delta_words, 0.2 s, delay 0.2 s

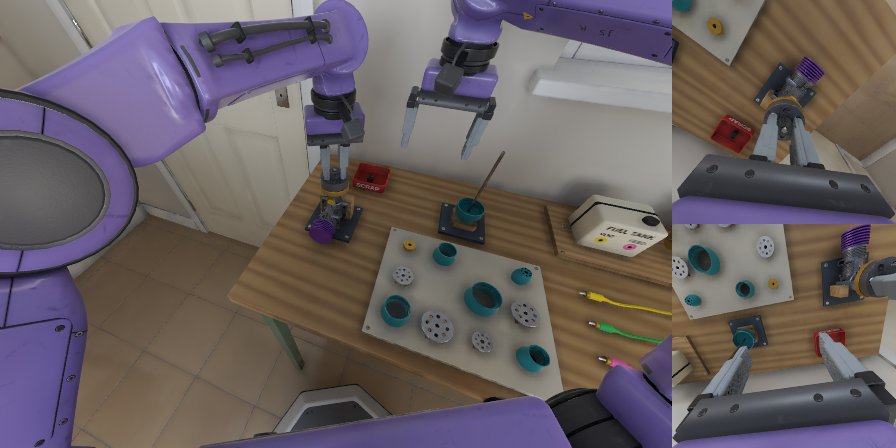R 177 244 392, 0 100 0, -94 0 35, 94. L -3 306 397, 0 100 1, -99 0 -12, 21. Base. Head -7 50. Camera 455, 0 76 64, 100 0 0

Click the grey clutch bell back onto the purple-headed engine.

R down 1 away 3 tipaway 0 L down 1 tipnear 1 close 21 B500500500
